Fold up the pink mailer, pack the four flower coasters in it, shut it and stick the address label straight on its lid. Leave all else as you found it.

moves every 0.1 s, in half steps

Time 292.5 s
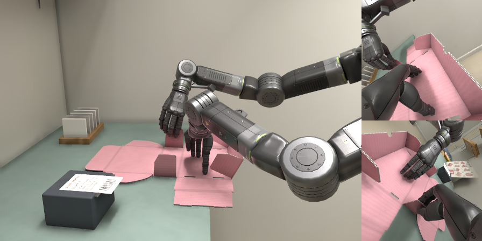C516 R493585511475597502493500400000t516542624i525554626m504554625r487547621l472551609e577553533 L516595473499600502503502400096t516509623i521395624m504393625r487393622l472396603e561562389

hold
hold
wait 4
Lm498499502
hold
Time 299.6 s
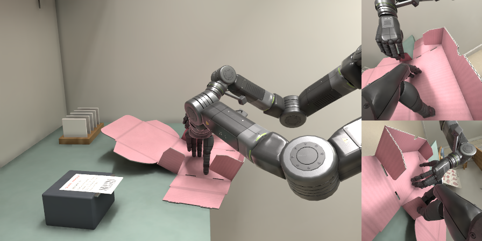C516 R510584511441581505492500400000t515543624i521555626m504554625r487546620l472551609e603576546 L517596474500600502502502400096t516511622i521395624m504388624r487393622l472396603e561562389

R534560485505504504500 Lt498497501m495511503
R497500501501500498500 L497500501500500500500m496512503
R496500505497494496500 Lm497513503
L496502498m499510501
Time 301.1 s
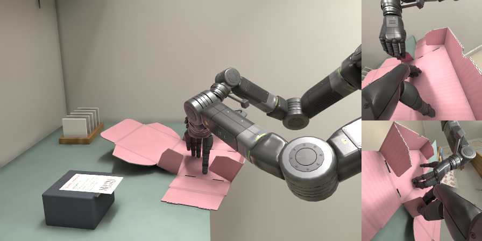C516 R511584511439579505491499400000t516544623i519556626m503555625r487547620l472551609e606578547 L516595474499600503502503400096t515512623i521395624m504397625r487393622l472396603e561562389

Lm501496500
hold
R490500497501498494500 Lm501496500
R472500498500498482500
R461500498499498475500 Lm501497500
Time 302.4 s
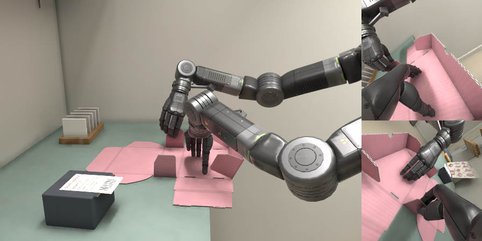C516 R493586510477597501494500400000t516543624i519556626m503557626r488546620l472551609e577552533 L516595474499600502502502400096t515512623i521395624m504391625r487393622l472396603e561562389

Rt500499500i499502500m500502500r500503500l500502500 Lt501500500
Rt500499499i499502500m500502499r500504500l500503500 Lt501499500m500505500
Rt500497500i499503500m500503500r499505501l500504500 Lt501498500m500505500
Rt500493500i501505499m500504499r499512502l500508500 Lm500505500
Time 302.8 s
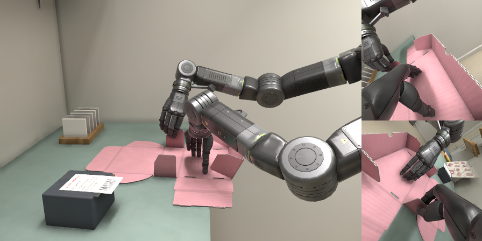C516 R493586511476597501493500400003t516541623i518559626m503560626r488549619l472554609e578553533 L517595474499600502502502400096t515512623i521395624m504393625r487393622l472396603e561562389

Rt499493501i502503500r500513502 Lt501497500
Rt499494501i502501500m501501500r500511501l500507500 Lt501497501m500504501
Ri502499500m501499500r501504501l500505500
Rt500498500l500503500 Lt500497501
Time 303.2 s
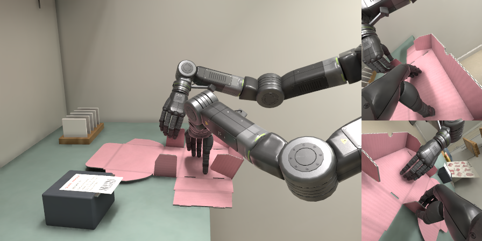C516 R494586511476597501493500400013t515534625i520562626m504562625r487562621l472562609e578553533 L517595474499600502502502400096t516510623i521395624m504394625r487393622l472396603e561562389

hold
Lt500498500
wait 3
Lm500504501
hold
hold
R504496497
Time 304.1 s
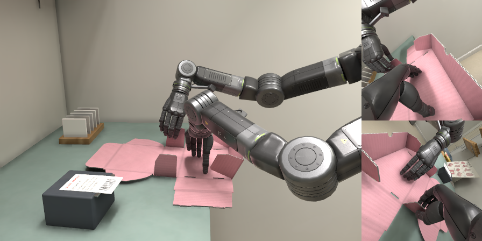C516 R494586511476597501493500400013t515533624i521561625m504561625r488562622l472563609e578553533 L517595474499600502502502400096t516509623i521395624m504394625r487393622l472396603e561562389

hold
Lt499499500
Lm501503502
hold
R501498498
Lt500502501
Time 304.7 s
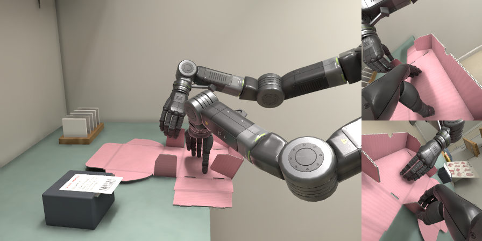C516 R494586511476597501493500400013t515533624i521561625m504561625r488562622l472563609e578553533 L517595474499600503502503400096t515509623i521395624m504394626r487393622l472396603e561562389

Lm500502500
Lt500502500
Lt500502499
hold
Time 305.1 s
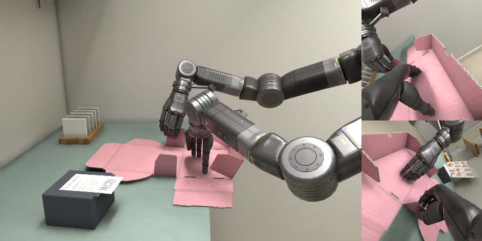C516 R494586511476597501493500400013t515533624i521561625m504561625r488562622l472563609e578553533 L517595474499600503502503400096t515511623i521395624m504394626r487393622l472396603e561562389

Lt500503499
hold
Lm500501500
Lt501500500
hold
Lt501499501
hold
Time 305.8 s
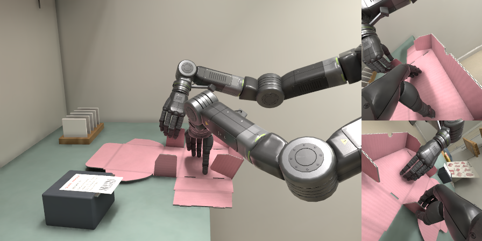C516 R494586510476597501493500400013t515533624i521561625m504561625r488562622l472563609e578553533 L517595474499600503502503400096t515513623i521395624m504394625r487393622l472396603e561562389

Lt500499501
hold
Lt500499500
hold
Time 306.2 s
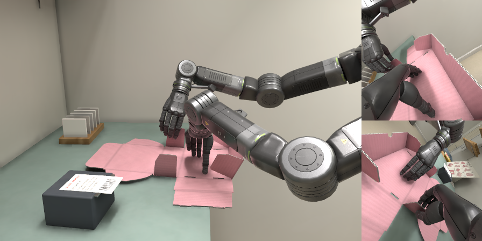C516 R494586510476597501493500400013t515533624i521561625m504561625r488562622l472563609e578553533 L517595474499600502502502400096t515512623i521395624m504394625r487393622l472396603e561562389

R511496496 L502504496
R522496495501502503500t500501500i500498500m500499500r500498500l500498500 L502506496
R521498497t500505500i500495500m500495500r500495500l500495500 L502508496
Rr500495500l500495500
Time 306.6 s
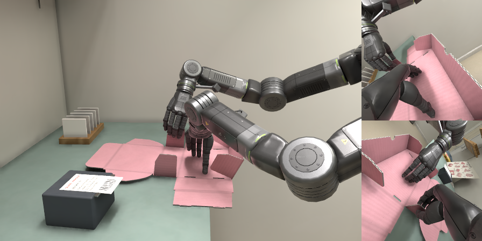C516 R497585510475597502492500400011t515534624i521559625m504560625r488560622l472561609e581557535 L517595474499600503502503400096t515512623i521395624m504394625r487393622l472396603e561562389

Rt500505500i500495500m500495500r500494500l500495500 L502510496t501499501m500501501
Rt500505500i500495500m500495500r500494500l500494500
Rt500504500i500495500m500495500r500495500l500495500
Rt500502500m500498500r500496500l500496500 Lm499500501
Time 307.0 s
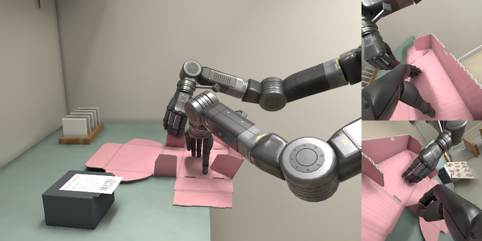C516 R497585510475597502492500400001t515538625i521554626m504554626r488553622l472554609e581557535 L517595474499600503502503400096t515512623i521395624m504394625r487393622l472396603e561563389

R501498498t501508497i500497498m500499499r500498499l500497500
Rt502517493i499493496m500498498r500497498
Rt503524489i499490495m500496497r500496498
Rt502522490
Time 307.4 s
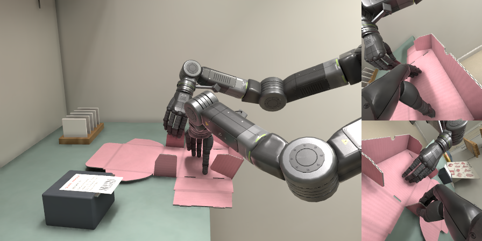C516 R497586510475597502492500400000t515540624i521553625m504553625r487553622l472552609e581557535 L517595474499600503501503400096t515513623i521395624m504394625r487393622l472396603e561563389

R503496499i499489496m501495498r501496498l501499500
R517492497500502509500t502521491r501495498
R538488496500502518500
R551492496501500521500r501496498
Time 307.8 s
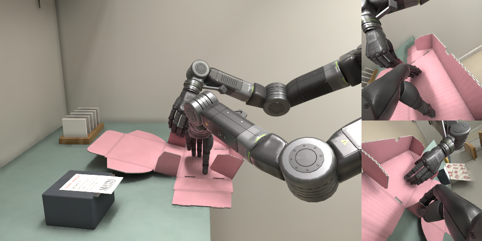C516 R501584510467594503492500400000t515540624i520553625m504553625r487552622l473551609e585562539 L517595474499600503501503400096t515513623i521395624m505393625r487393622l472396603e561563389

R554496495501500521500 Lt500498501m498500501
R537498493502500514500
R516498495
Lt499497501m497503501
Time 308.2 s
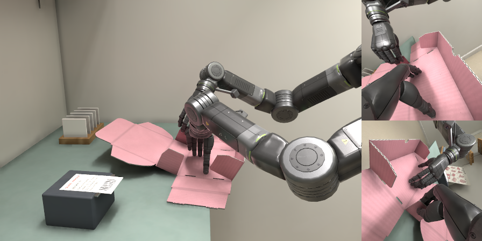C516 R507584510459591504492501400000t515540624i520553625m504553625r488552621l473551609e594570543 L517595474499600503501503400096t516513623i521395624m505391625r487393622l472396603e561563389

R502498496498500499500t503521491i500488495r500498499 Lt499497501m497504501
hold
R502496496 Lt499496501m497505501
R491496496500498500500
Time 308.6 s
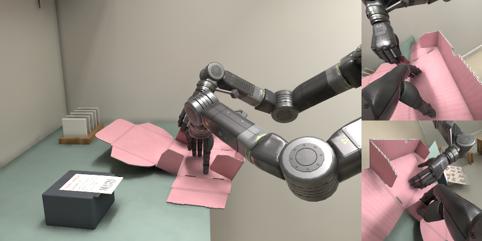C516 R507585510459591503492500400000t515540624i521553626m504553625r488552621l473551609e594570543 L517595474499600503501503400096t516513623i521395624m505391625r487393622l472396603e561563389

R476496495 Lm497506501
R469496496500498500500 Lt499495501m497506501
R466494497500496500500
R477492497 L503520495t498495501m500507501
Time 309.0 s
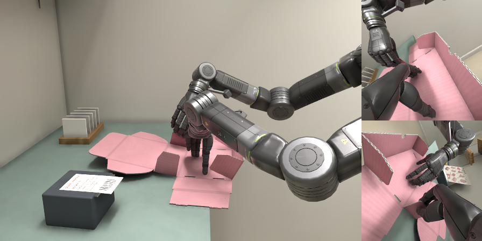C516 R500585509459591502494500400000t516540624i522553625m505553625r487553622l473551609e590567541 L516596474499600503502503400096t516513622i521395624m500392625r487393622l472396603e561563389

L504532495t498495502m501507502
L507536495
L506536492t498492502m504506502
hold
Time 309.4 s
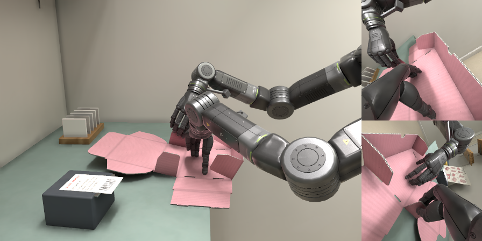C516 R500585509459591502494500400000t516540624i522553625m505553625r487553622l473551609e589566540 L516596475498600504503504400096t515515622i521395624m499394624r487394622l472396603e562563389

Lt498491503m506505503
Lm504505503
Lt497489503m505505503
Rt500521491m500495497r501496498
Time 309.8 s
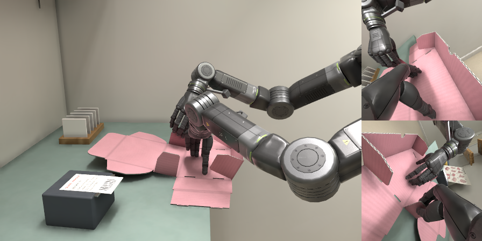C516 R500585509459591502494500400000t516540624i522553625m505553625r487553622l473551609e589566540 L516596475498600504503504400096t516515622i521395624m501393625r487393622l472396603e561563389

R500494500499502502500 Lt497489503m505506503
R512492499500506504500 Lm506506503
R526488497501512507500 Lt496488503
R535490497500510509500 Lm507507502
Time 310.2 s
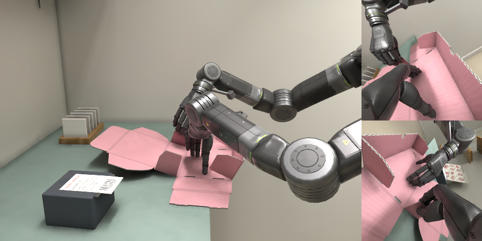C516 R504584509456590505489500401000t516539624i522552625m504553625r488553621l473551609e592569542 L516596475498600504503504400096t516514622i521395624m504393625r487393622l472396603e561563389

R536492495500504509500 Lt496488503m505507502
R538492496500500509500
R536496495500500509500r500498499 Lt496487503m501507502
R525498494 Lm498507502
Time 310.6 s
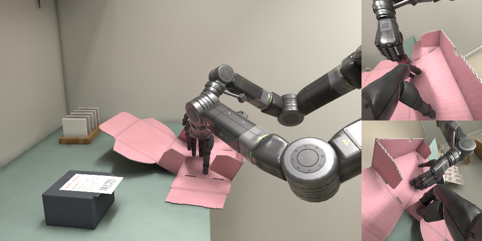C516 R510584510450586506488500401000t515539624i522553625m504552625r488552621l473551609e600574546 L517596475498600504502504400096t515514622i522395624m510393625r487393622l472396603e562563389

Lt496486503
Lt497485503m495508502
Lt497485504m495508503
Lt497484504m494508503
Lt497483504
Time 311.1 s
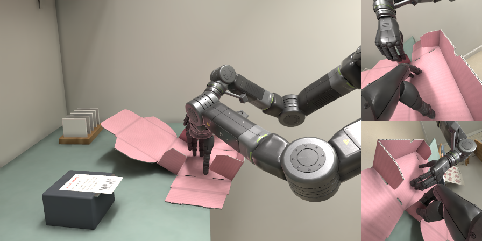C516 R511584509449586506488500401000t515539624i522553625m504552625r488552621l473551609e601575546 L517596475499600504501504400096t515514622i522395624m509393625r487393622l472396603e562563389

Rt501519492i498490495m500497498r500499500 Lm493509503
Rt501516494i499491496m500497499
Rt500515495m500498499 Lm493510502
Rt501513495i500492497 Lt498484503m494510502
Lm494510502
Rt501513495i499493497m500498499 Lt499484504m493510503
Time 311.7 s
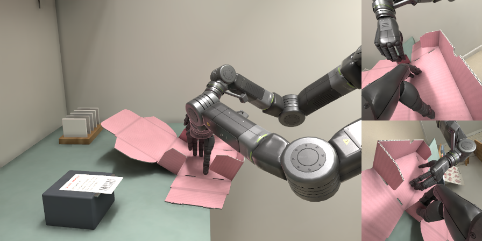C516 R511584509450586506488500401000t515539624i521553625m504553625r488552621l473551609e601575546 L518596475499600504500504400096t514514622i521395624m507393625r487393622l472396603e561563389

Lt499485504
Rt501512496m500499499 Lm493511503
Lt499486503m493511502
L495532491m493511502
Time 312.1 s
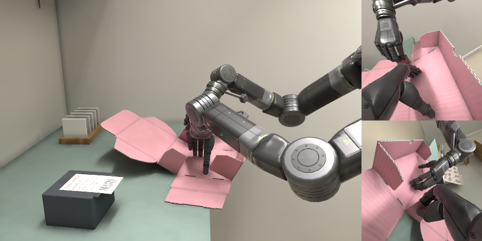C516 R511584509450586506488500401000t515539624i521553625m504553625r488552621l473551609e601575546 L518596475499600504500504400096t514514622i521395624m504393625r487393622l472396603e562563389

Ri499494498 L495518491
R495498497500500496500 L495508491t500487503
R477496502498500481500 L495508493
R462494504496500467500 Lt500493502
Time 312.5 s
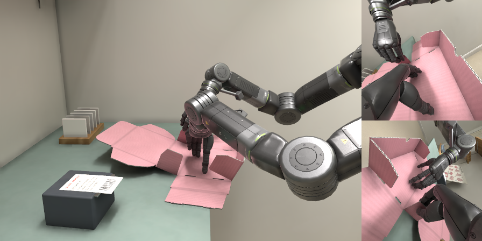C516 R508584510458591505487500401000t515539624i521553625m504553625r487553622l473551609e598572545 L517595475499600503501503400096t514508624i521395624m500396626r487393622l472396603e561563389

R454492502495498464500 L499510493t500496501
R453492499496494467500 Lt500498500m499507501
R458494495498490472500 Lt500499499m501506501
R463496493498488477500 Lt500500499m502504501
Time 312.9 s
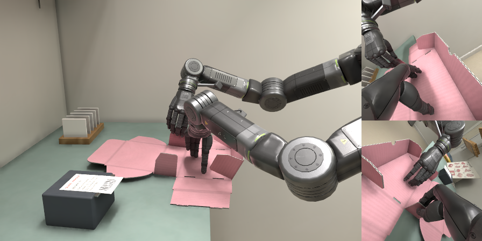C516 R499584509481598501493499400000t515539624i521553625m504553625r487553622l473551609e581557537 L516595474499600503502503400096t514507623i521395624m498398626r486394622l472396603e561562389

R474496494500490482500 L506514496t501500499m503503501
R488496497 L506520496t501500500m503502501
R498496499501500498500 L508528497m504501501
L509536495t502499500m504499501
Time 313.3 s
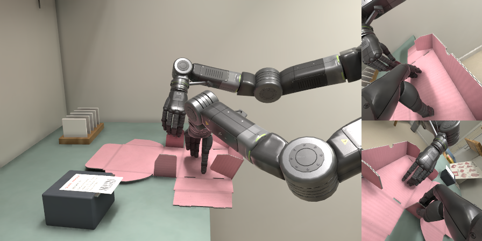C516 R496584509487599500496500400000t515539624i521553625m504553625r487553622l473551609e575548531 L516595475498600503502503400096t514510622i521395624m499399626r486394622l472396603e561563389

L507540495m505498501
L506542492t503498501m505497501
Lt503498501m505496501
Lm506495501
Lm506494501
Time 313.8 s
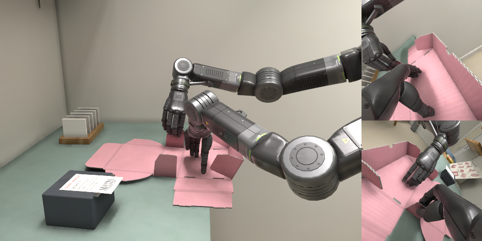C516 R496584509487599500496500400000t515539624i521553625m504553625r487553622l473551609e575548530 L515595475497600503503503400096t515510623i521395624m502398626r487393622l472396603e561562390

Rt499511496 Lm507493501
Lm507492500
Lt503498501m506492500
Lm505493500
hold
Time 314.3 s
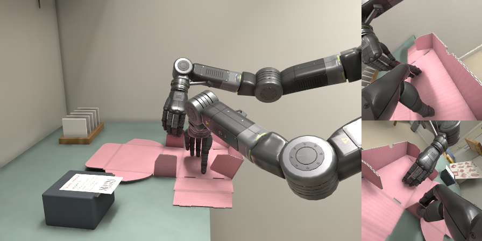C516 R497584509487599500496500400000t515539624i521553625m504553625r487553622l473551609e575548531 L516595475498600502503503400096t515510623i521395624m507393625r487393622l472396603e561562390

Lm503495500
Lm502496500
hold
Lm501497500
Lt504498500m500497500
hold
Lt505499500m499498501
L508540493m499499501
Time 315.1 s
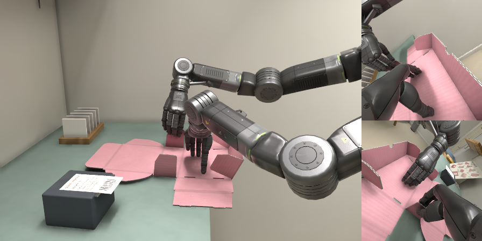C516 R497584509487599500496500400000t515539624i521553625m504553625r487553622l473551609e575548531 L516595475498600502502502400096t514510622i521395624m506391625r487393622l472396603e561562390

Lt506499501m499500501
hold
Lt507498501m499500501
Lt507498501
hold
Lt508498501m499500502
R501496498500502504500t500516494i500491496m500498499
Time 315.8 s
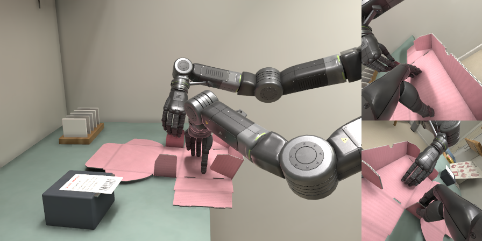C516 R497584509487599500496500400000t515539624i521553625m504553625r487553622l473551609e575548531 L516595475498600503501503400096t514511623i521395624m505393625r487393622l472396603e561562390

R511496496501504516500t502525489i499486494m500495498r501497499
R522494495502506528500t502529485i499483492m501494497 Lm498500501
R526494497502506532500m501493497r501496498 Lt508498500
R526496497503502535500t503529486l500499500
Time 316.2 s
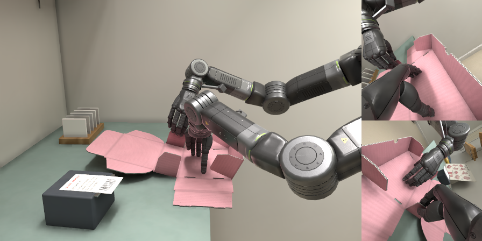C516 R500584509466594503492500400000t514541624i518553625m504553625r488554622l473551609e584561538 L516595475498600503501503400096t514511622i521395624m505393625r487393622l472396603e561562390

R526498497502500537500 Lt509498500m498501501
R526500497502500537500i502483492 Lt511498501
R524502496503500535500
R524504496503500535500 Lt510498501
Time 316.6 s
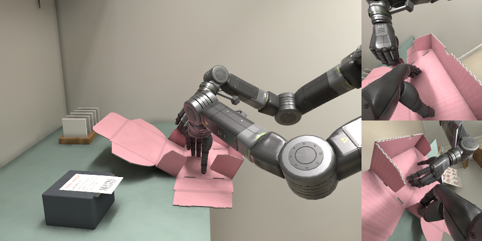C516 R504584509442581505492500400000t513541624i518552625m504553625r488554622l473550609e597573544 L516595475498600503500503400096t514511622i521395624m505393625r487393622l472396603e561562390

R524508496501500534500
R526510497503500530500
R528512498503500517500
R528514498 Lt509498500
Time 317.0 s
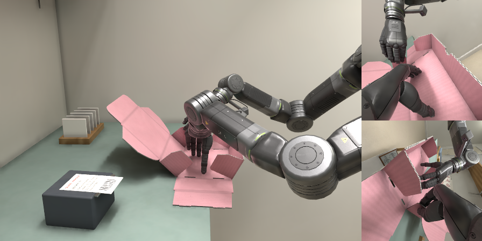C516 R508585509428569506492500400000t513541624i518552625m504553625r488553621l473550609e609580547 L516595475498600503500503400096t514511622i521395624m505393625r487393622l472396603e561562390

R519512498499500497500
Rt506529486r500497499 Lm497502502
Lt509497501
Lt508497501
Lt507497501
hold
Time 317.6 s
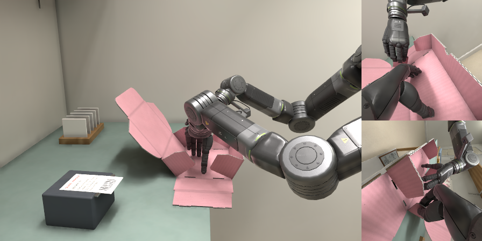C516 R510585509428569506492500400000t513541624i518553625m504553625r488553621l473550609e611581547 L516595475498600503500503400096t514511622i521395624m504393625r487393622l472396603e561562390

Lt507497501
Lt506497501m497503501
hold
Rt508529486i502482492
hold
hold
Lm498503502
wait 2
Lm498504502
Ri502481491m500493497
hold
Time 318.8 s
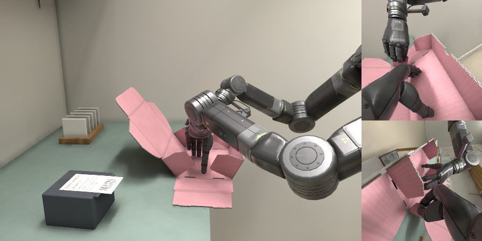C516 R510585509428569506492500400000t513540624i518553625m504553625r488553621l473550609e611581547 L517595475498600503500503400096t513511622i521395624m504393625r487393622l472396603e561562390

hold
Ri499484493m500494497 Lt506496501
hold
R506508496t507528487i499486494
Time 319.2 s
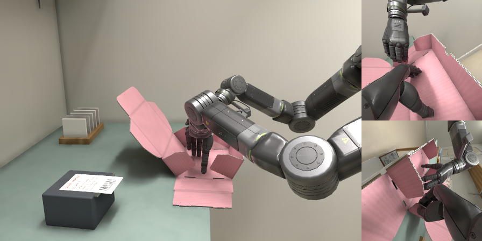C516 R510585508428569505492500400000t513540624i520552625m503553625r488553621l473550609e611581547 L517595475498600503500503400096t513511622i521395624m504393625r487393622l472396603e561562390

R514512494502504492500t508527488i499485493m501495498
R521516490502508487500
R520520486502514483500t507525488i498487494 Lm498505502
R516522481503518481500i501484492
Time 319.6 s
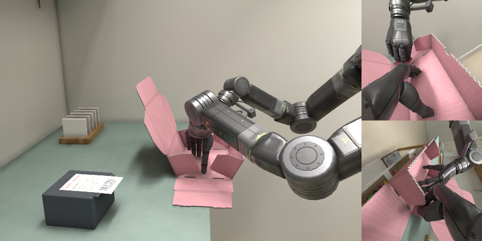C516 R514588507434574512484502401000t513541624i518553625m504553625r488553621l473550609e612582547 L517595475498600503500503400096t513511622i521395624m504393625r487393622l472396603e561562390

R512524479505520480500t508524489i502483492
R508524479504518482500r500498499
R504518487503512488500l502499499
R504510493502504492500i497488495m500496498l501499499
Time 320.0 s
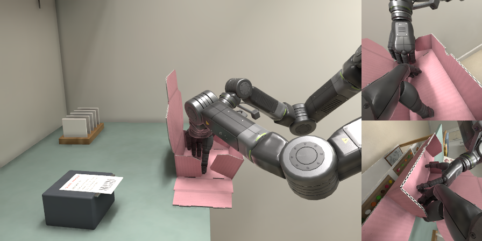C516 R515591505441578521474506404000t517540624i525552625m504552625r488551621l473550609e611583544 L517595475498600503500503400096t513511622i521395624m504393625r487393622l472396603e561562390

Rt504525489i496491496r500499500 Lm499506502
hold
Ri498486494
hold
Rt504523490r501498499l501499500
hold
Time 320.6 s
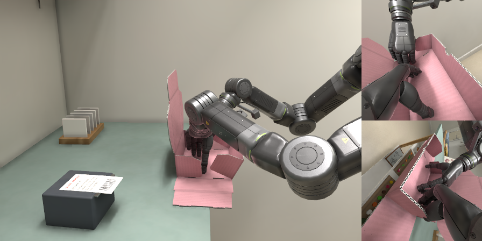C516 R515591505442579521474507404000t516541624i523554626m504552625r488551621l473549609e610583544 L516595475498600503501503400096t513511622i521395624m504393625r487393622l472396603e561562390

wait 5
Lm498507502
Rm500497499l502499499
hold
hold
hold
Rl501501500
Lm498507503
hold
R501508494t504528486i496482492m501495498r500498499l498501500
R501514489504508495500t505536479i496478489m501493496r500497498e498508481
